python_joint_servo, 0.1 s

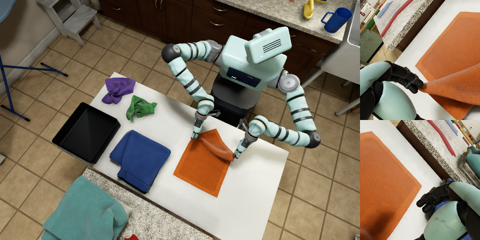R joints 133 58 -113 119 89 -68 115, 529 -101 942, 0 0 -100, 100 0 0, 60, tips 13 3 104, 18 76 105, 4 76 105. L joints 79 60 -47 124 94 -114 106, 518 136 940, -1 0 -100, -100 8 1, 60, tips 13 -3 104, 18 -76 105, 3 -75 106. Torso joints 158. Base. Camera 896 -36 2014, -34 -16 -93, -45 89 1
right.servo_j([2.328, 1.019, -1.969, 2.079, 1.562, -1.194, 2.004])
right.gripper.move(0.060)
right.move_thumb(0.013, 0.003, 0.104)
right.move_index(0.018, 0.076, 0.105)
right.move_middle(0.004, 0.076, 0.105)
left.servo_j([1.375, 1.040, -0.823, 2.156, 1.639, -1.982, 1.857])
left.gripper.move(0.060)
left.move_thumb(0.013, -0.003, 0.104)
left.move_index(0.018, -0.076, 0.105)
left.move_middle(0.003, -0.075, 0.106)
torso.move(0.158)
base.move(0.000, 0.000, 0.000)

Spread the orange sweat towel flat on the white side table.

right.servo_j([2.326, 1.018, -1.969, 2.077, 1.560, -1.193, 2.004])
right.move_index(0.018, 0.075, 0.105)
right.move_middle(0.004, 0.076, 0.104)
left.servo_j([1.319, 1.076, -0.774, 2.208, 1.646, -1.915, 1.727])
left.move_index(0.018, -0.077, 0.105)
left.move_middle(0.004, -0.075, 0.106)
